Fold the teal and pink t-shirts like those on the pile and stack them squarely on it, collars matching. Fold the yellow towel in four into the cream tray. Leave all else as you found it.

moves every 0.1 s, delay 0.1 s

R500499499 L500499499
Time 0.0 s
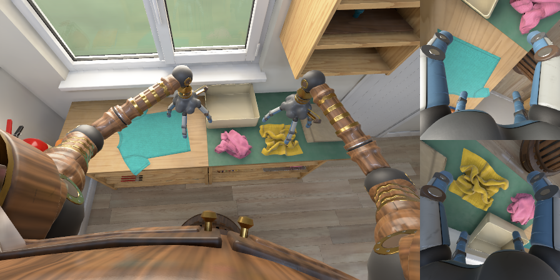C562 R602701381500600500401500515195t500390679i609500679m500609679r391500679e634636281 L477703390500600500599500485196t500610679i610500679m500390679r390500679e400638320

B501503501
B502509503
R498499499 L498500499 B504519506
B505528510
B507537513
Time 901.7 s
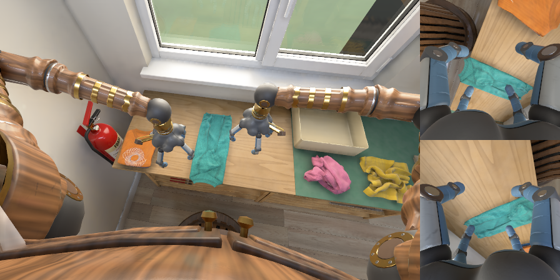C562 R551690353499600501401499486134t500419679i570500679m500573679r429500679e642589311 L464689337500600500411500545137t500581679i570500679m500425679r430500679e372570335

R497501489500498500500t500509500i488500500m500488500r512500500 L501500496500503499500t500491500i488500500m500512500r512500500
R497501489500497500500t500509500i488500500m500488500r512500500 L501501495500503500500t500490500i488500500m500512500r512500500
R496501489500497500500t500511500i488500500m500488500r512500500 L501501495500503500500t500488500i488500500m500512500r512500500
R496501488500497501500t500512500i488500500m500487500r512500500e499499501 L502501495500503500500t500488500i488500500m500512500r512500500
R495502488500497501500t500512500i488500500m500487500r512500500 L503502496500503500500t500488500i488500500m500512500r512500500
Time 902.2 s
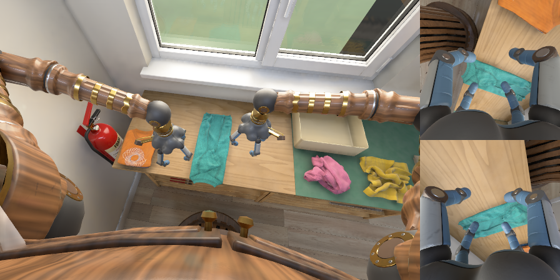C562 R549691348499600501402499481104t500433679i554500679m500556679r446500679e642589311 L465690335501600500413501549105t500566679i553500679m500442679r447500679e372570335

R495502488500497501500t500513500i487500500m500487500r513500500 L503502495500503499500t500488500i488500500m500512500r512500500
R495503488500497500500t500513500i487500500m500487500r513500500 L503503495500503499500t500488500i487500500m500512500r512500500
R495503488501497500500t500513500i487500500m500487500r513500500 L502503495501503499500t500488500i487500500m500512500r513500500
R494504488501496501500t500513500i488500500m500487500r512500500 L503504495501504500500t500488500i488500500m500512500r512500500
R493504488500496501500t500513499i494500499m500493499r506500499 L503504494500504500500t500488500i494500500m500512500r506500500
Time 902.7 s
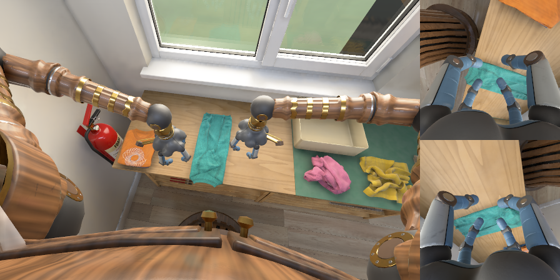C562 R546692342498600501403498475063t500454679i535500679m500537680r465500679e642590311 L466692333503600500416502554067t500546679i535500679m500460679r465500679e373572336

R494505489500497500500t500513499i496500499m500494499r505500499 L504504495500503499500t500488500i496500500m500506500r504500500
R494505488500497500500t500503499i494500498m500494498r506500498 L504505495500503499500t500489500m500506500
R493505488500496501500t500508495i483500492m500482492r518500492 L504506495500504500500t500497498i492500497m500507497r508500497
R492505489501496501500t500504500i500500501m500500501r500500501 L504506495500504500500t500491495i482500491m500520491r519500491
R492506489501496501500t500501502 L504506495500504499500t500498500i497500499m500503499r503500499
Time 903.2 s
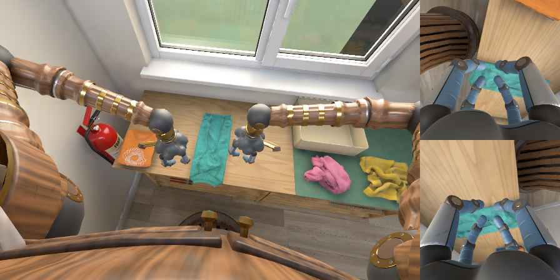C562 R542695336497600501405497468033t500469677i521500676m500522676r479500676e640593311 L468695331503600500420503560037t500529678i526500679m500473679r474500679e375574337

R492507488500496501500t500499503m500508504r491500504 L504507494500504499500t500492498i493500496m500508496r508500496
R492508488500497501500t500503499i496500498m500495498r504500498 L505507494500503499500t500487494i486500491m500514492r513500491
R491508489500497500500t500502500i501500500m500501500r499500500 L505508495501503499500t500503502i507500503m500494503r493500503
R491508490500496500500 L505508496501504500500t500508505i514500507m500487507r485500507
R492508490500496501500 L505508495500504500500
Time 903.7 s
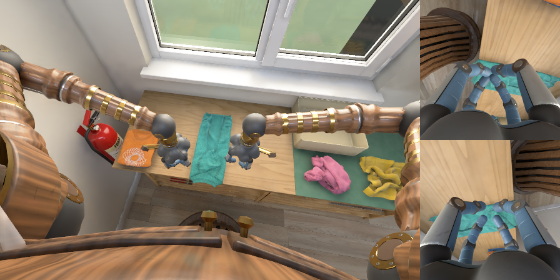C562 R536700330495600501408496461031t500473678i524500678m500524678r476500678e637598313 L470700328505600500425504566019t500522676i516500674m500483674r484500674e377579339

R492508489501496501500r498500501 L505509495500504499500i507500503
R491509489501497501500 L505509495500504499500
R491509490500497501500i501500500 L505509494500503500500
R492509491500496500500 L506509495500503500500m500499500
R492509491501496500500 L506510496500503499500
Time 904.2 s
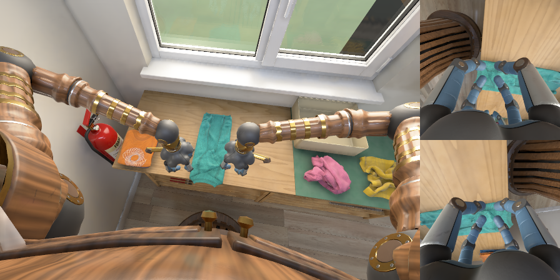C562 R531705325494600501411495455034t500473679i526500679m500526679r474500679e633602314 L473705326506600500430504571034t500527679i526500679m500474679r473500679e381583340

R491510491501497501500 L505510496500503499500
R492510491500497501500 L505509495501503499500
R492509492500497501500 L505509495501504500500
R492509492500497501500 L505509495500503500500
R492509492e491505504 L505509496500503499500
